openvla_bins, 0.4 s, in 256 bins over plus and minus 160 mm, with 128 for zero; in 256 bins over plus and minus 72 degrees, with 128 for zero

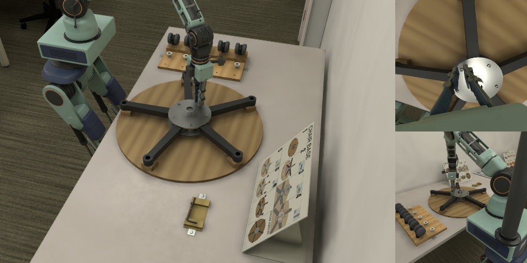R 6 -126 1611, -2 71 70, 47 62 -62, 16. Base. Camera 1116, 1 -71 -70

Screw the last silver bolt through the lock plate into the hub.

128 128 128 129 67 68 29 128 128 128
